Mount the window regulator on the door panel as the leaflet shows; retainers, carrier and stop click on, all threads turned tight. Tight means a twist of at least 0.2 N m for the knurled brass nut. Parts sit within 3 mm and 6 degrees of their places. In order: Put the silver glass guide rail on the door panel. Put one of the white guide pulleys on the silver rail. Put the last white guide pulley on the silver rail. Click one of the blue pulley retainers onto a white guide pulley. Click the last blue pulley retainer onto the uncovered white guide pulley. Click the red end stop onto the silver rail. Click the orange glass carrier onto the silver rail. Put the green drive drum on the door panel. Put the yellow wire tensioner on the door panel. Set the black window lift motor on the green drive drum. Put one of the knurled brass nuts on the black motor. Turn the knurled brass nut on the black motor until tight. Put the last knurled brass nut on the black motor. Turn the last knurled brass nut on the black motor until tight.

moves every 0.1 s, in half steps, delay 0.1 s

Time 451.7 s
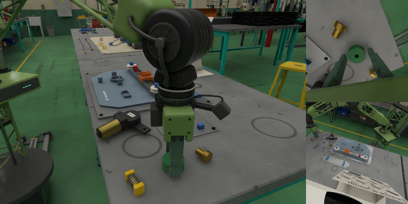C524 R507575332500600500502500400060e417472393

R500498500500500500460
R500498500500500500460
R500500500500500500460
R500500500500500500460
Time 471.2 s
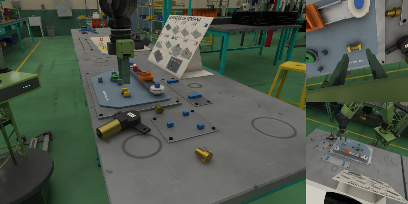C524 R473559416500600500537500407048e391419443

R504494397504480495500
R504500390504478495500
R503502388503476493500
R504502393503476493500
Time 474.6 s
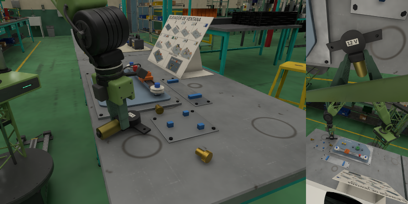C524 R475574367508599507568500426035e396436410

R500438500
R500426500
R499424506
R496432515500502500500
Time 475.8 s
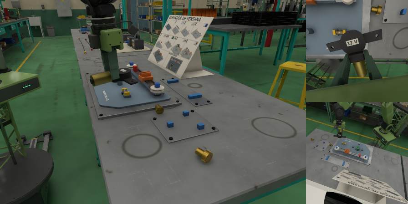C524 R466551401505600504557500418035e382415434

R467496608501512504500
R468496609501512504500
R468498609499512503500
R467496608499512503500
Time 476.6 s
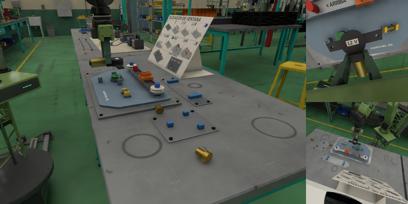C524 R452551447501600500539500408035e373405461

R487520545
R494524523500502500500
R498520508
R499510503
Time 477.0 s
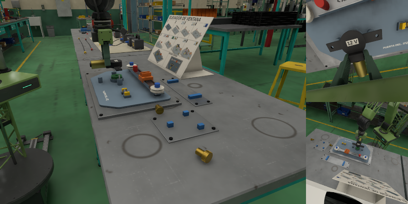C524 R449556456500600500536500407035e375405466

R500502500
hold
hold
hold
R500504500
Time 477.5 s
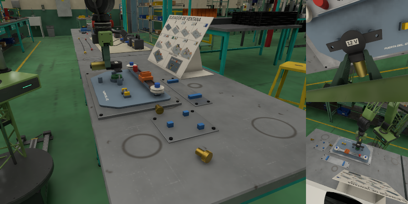C524 R450557456500600500537500407035e376405466

R502508499
R502510499
R500508500
R500506500
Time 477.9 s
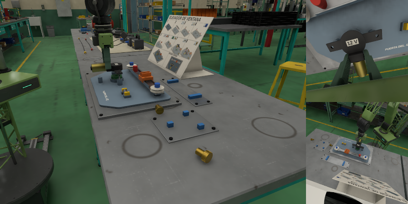C524 R450559456500600500536500407035e377406466

R500504500
R500506500500502500500
R500510500
R500514500500500500500
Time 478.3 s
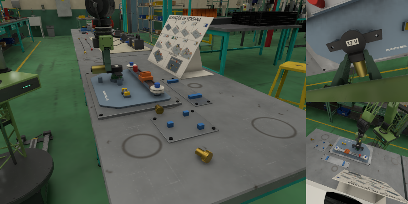C524 R450561456500600500536500407035e379407466

R500514500
R500512500
R500510500
hold
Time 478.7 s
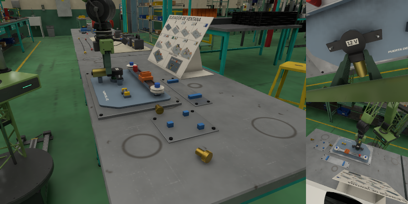C524 R450565456500600500536500407035e381409465

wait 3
R500502500500500500510
R500502500500500500508
hold
hold
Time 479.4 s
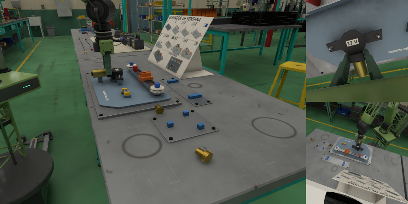C524 R450565456500600500536500407043e382409465

hold
hold
R500482500
R500462500500502500500
R504450492501508502500
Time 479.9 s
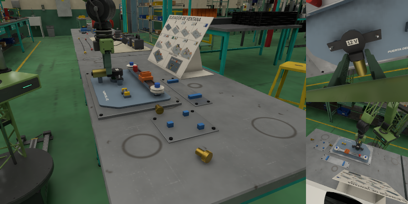C524 R450563456500600500536500407044e381408465

R514452481503518505495
R528464463507534510500
R541476447510550515500
R556490433514562520500
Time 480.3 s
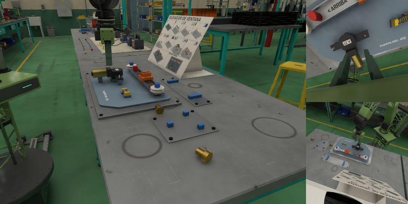C524 R454553450495600504517505402039e377406463

R560496425516570523500
R563500422517572525500
R566500423518570526500
R566498423520566525500
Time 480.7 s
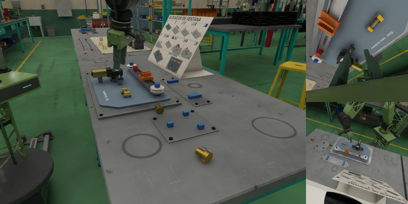C524 R465552436485597519471514405039e390417449

R566500423520562525500
R566498423521558527500
R569498423521556527500
R569498423519552528500
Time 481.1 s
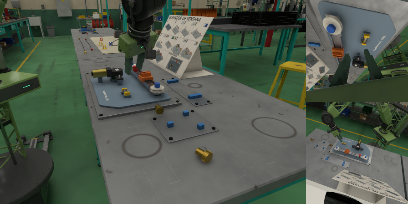C524 R482551417480588544424515437039e403432431

R567496425522548528500
R564504431521542527500
R556512437518534522500
R543522453513524515500
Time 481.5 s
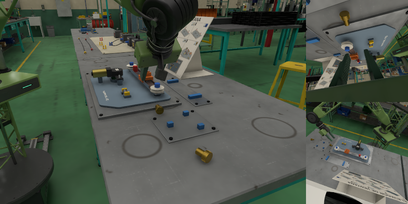C524 R496551401482576563406504467039e414452413

R527538469510514510500
R515552487505506504500
R506558498
R501552502
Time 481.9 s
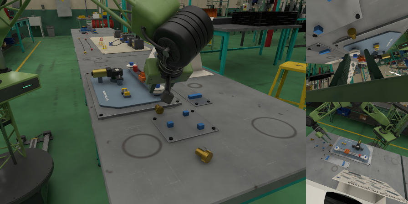C524 R501560396483571569403500476039e420467405

R500540500
R500524500
hold
hold
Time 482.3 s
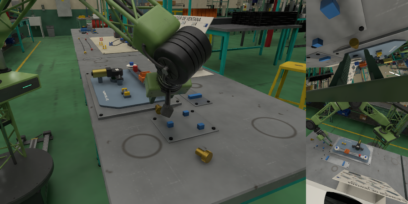C524 R501567396483571569403500476039e422470403

hold
R500510500500502500500
R500520500
R500530500
R500532500500502500500
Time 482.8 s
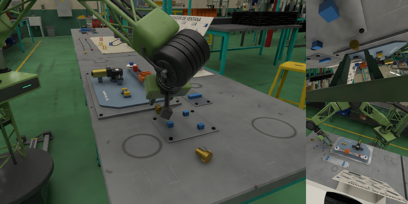C524 R501569396484571569403500477039e422471403

R500528500
R498520501
R498512501
R500504500
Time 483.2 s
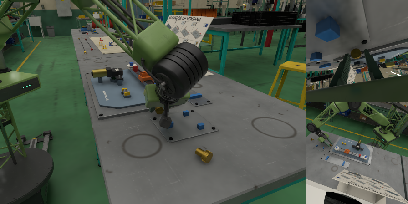C524 R501575396484571569402500478039e423474402

hold
R500500500500500500461
hold
hold
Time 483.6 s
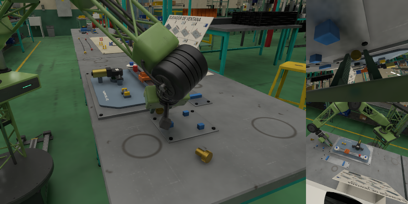C524 R501576396484571569402500478030e423474402

hold
hold
hold
hold
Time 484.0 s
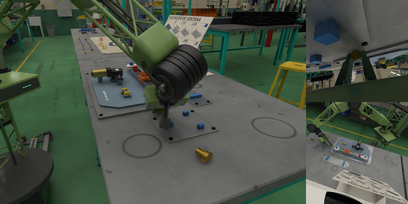C524 R501576396484571569402500478023e423474402

hold
R500482500
R500462500
R500442500
R500434500
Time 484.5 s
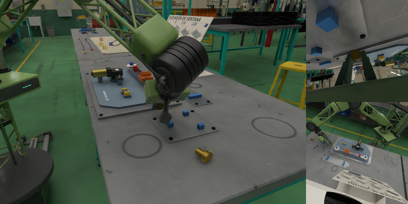C524 R501570396485571569402500478023e422472403

R500428500
R498428501
R496434508502492496500
R490446517505484489500
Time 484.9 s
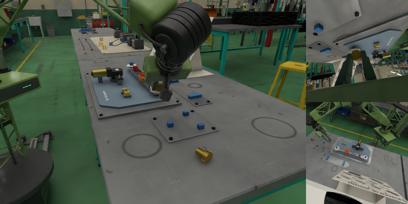C524 R501555396484571569403501477023e419465405

R483462529505472479500
R474476540508460470500
R469490550512450465500
R463496555514446461500
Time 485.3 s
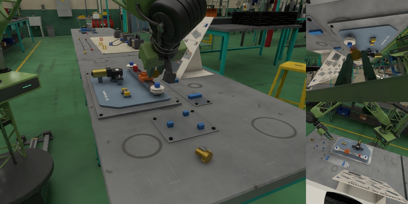C524 R496548403480570568413519455023e416457410

R462498558515444458500
R462498558517442457500
R464500557518442459500
R465500558518442459500
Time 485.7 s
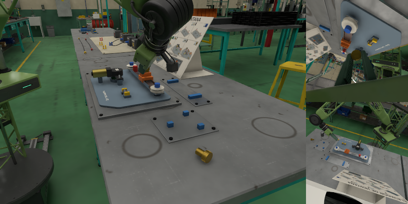C524 R488548416474570567449549429023e413450417

R463500559519440458500
R464500557520440459500
R463498555523440460500
R464498557523440460500
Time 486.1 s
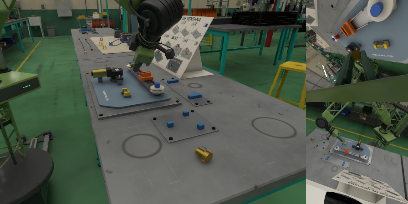C524 R481548427467570564495566425023e411443426

R464498557525440459500
R462498558525440459500
R463500555526440460500
R464498557526440460500
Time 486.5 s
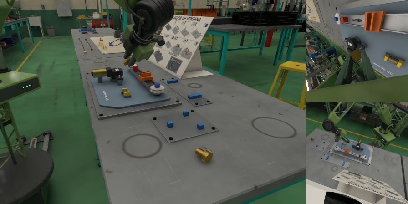C524 R472548441460569560552571453023e409437434

R464500557529440461500
R464500557530438462500
R465500555530438462500
R464500557531438464500
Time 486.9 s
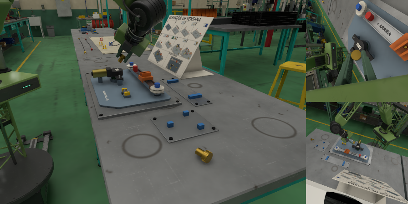C524 R465548452455570556581559492023e407432443

R464498557532438466500
R464498557534438465500
R464502554532438466500
R466506550532442468500
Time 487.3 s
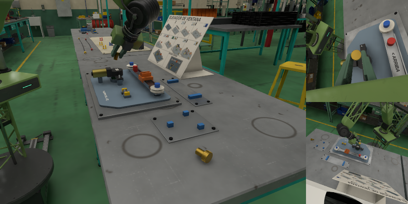C524 R456548466448570549583526550023e404427452

R475514541527452476500
R482522530520464484500
R490528517512480489500
R495528506505492494500
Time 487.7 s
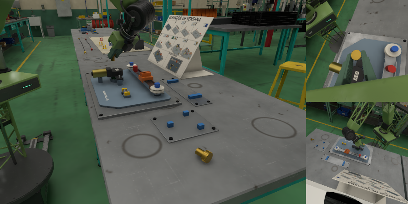C524 R451552474445571544564503577023e404426459

R498522501502498499500
R500514500
hold
hold
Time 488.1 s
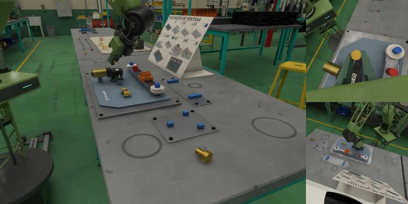C524 R450556475445571544563501578023e406428460

hold
R500506500
R501510502
R503512501
R502510499
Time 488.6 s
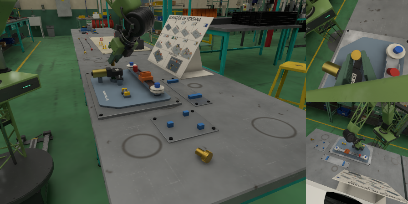C524 R450557475445571544563501578023e406428459

R500508500
R500508500
R500508500
R500510500
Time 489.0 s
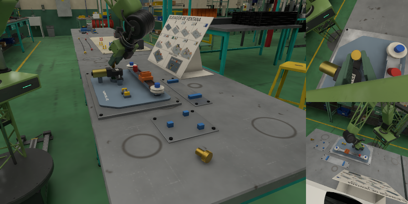C524 R450559475445571544563501578023e408429459

R500508500
R500508500
hold
R500502500
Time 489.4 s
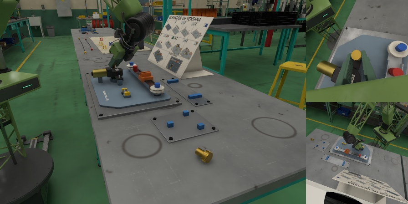C524 R450561475445571544563501578023e409430459

hold
hold
R500502500500500500512
hold
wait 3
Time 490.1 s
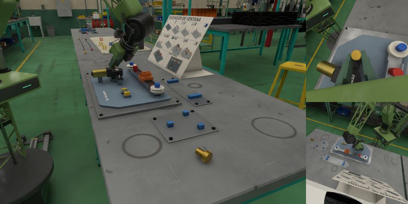C524 R450561475445571544563501578025e409430459

hold
hold
hold
R500500500495500493500
R502502499489500484500
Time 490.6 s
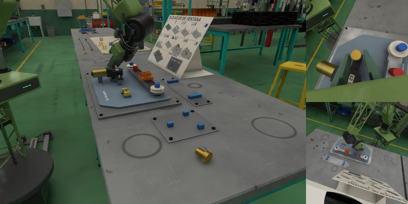C524 R450561475445571544563501578035e409431459

R502502499480500475500
R503504498474500469500
R503502498471500464500
R505502497468500461500
